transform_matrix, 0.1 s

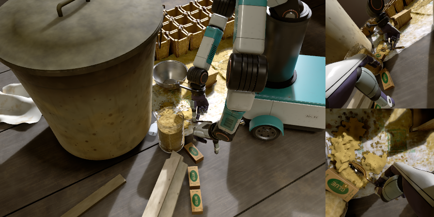R 314 161 29, -4 75 -66, -11 -66 -74, 0, tips 15 41 120, 24 53 121, 6 55 122, -8 29 64, -17 31 56. L 240 346 118, 0 0 -100, -76 65 0, 93, tips 15 10 122, 24 -103 119, 7 -105 122, -9 -31 78, -18 -32 70. Camera 182 1193 1204, 18 -67 -72, -98 -22 -4
right matrix: 0.993 -0.110 -0.040 0.314 -0.043 -0.663 0.748 0.161 -0.109 -0.741 -0.663 0.029; gripper: 0.000; thumb: 0.015 0.041 0.120; index: 0.024 0.053 0.121; middle: 0.006 0.055 0.122; ring: -0.008 0.029 0.064; little: -0.017 0.031 0.056
left matrix: -0.645 -0.764 0.003 0.240 -0.764 0.645 -0.001 0.346 -0.001 -0.003 -1.000 0.118; gripper: 0.093; thumb: 0.015 0.010 0.122; index: 0.024 -0.103 0.119; middle: 0.007 -0.105 0.122; ring: -0.009 -0.031 0.078; little: -0.018 -0.032 0.070

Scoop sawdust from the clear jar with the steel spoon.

right matrix: 0.993 -0.114 -0.037 0.312 -0.048 -0.659 0.751 0.183 -0.110 -0.744 -0.660 0.030; thumb: 0.017 0.053 0.115; index: 0.022 0.047 0.118; middle: 0.006 0.051 0.120; ring: -0.008 0.029 0.063; little: -0.017 0.031 0.057
left matrix: -0.645 -0.764 0.003 0.240 -0.764 0.645 -0.001 0.346 -0.002 -0.003 -1.000 0.118; index: 0.024 -0.104 0.119; middle: 0.007 -0.105 0.123; ring: -0.009 -0.031 0.077
